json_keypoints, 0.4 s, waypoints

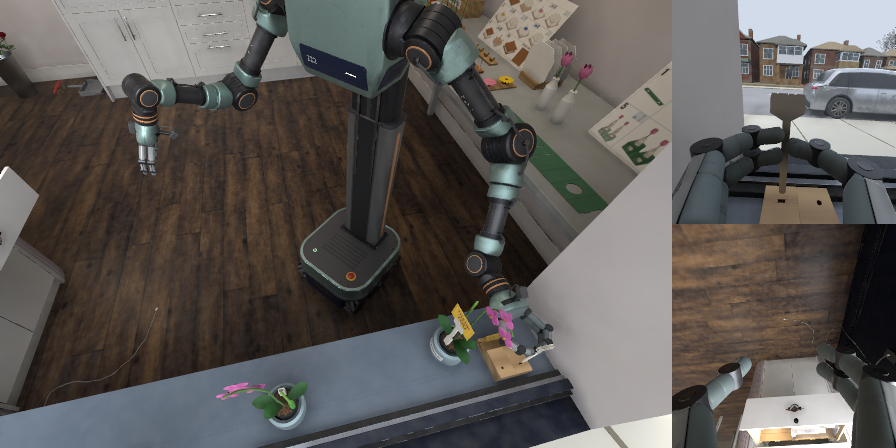R 550 -388 191, 24 -19 -95, 63 77 1, 72, tips 0 -45 146, 12 44 146, -12 44 147. L 319 757 116, 60 80 0, 80 -60 0, 2, tips 0 11 130, 12 -8 131, -12 -8 131. Base. Camera 767 561 844, -47 -41 -78, -65 76 -1
{"right": {"points": [521.7, -365.9, 305.8, 521.1, -423.8, 191.1, 579.2, -352.9, 191.6], "thumb": [0.0, -44.9, 145.6], "index": [11.5, 43.9, 146.5], "middle": [-11.5, 43.7, 146.7]}, "left": {"points": [247.1, 660.3, 115.9, 327.5, 750.1, 116.1, 309.7, 763.3, 116.1], "thumb": [0.0, 11.2, 129.8], "index": [11.5, -8.0, 131.1], "middle": [-11.5, -8.0, 131.2]}, "base": [0.0, 0.0, 0.000]}

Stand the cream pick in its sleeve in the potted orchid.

{"right": {"points": [521.4, -366.1, 306.0, 520.7, -423.9, 191.2, 578.9, -352.9, 191.9], "thumb": [0.0, -45.5, 145.6], "index": [11.5, 44.1, 146.4], "middle": [-11.5, 44.0, 146.7]}, "left": {"points": [215.0, 532.3, 162.8, 293.1, 623.9, 163.7, 276.9, 635.6, 163.7], "thumb": [0.0, 8.2, 127.6], "index": [11.5, -5.8, 129.0], "middle": [-11.5, -5.0, 129.8]}, "base": [0.0, 0.1, 0.000]}
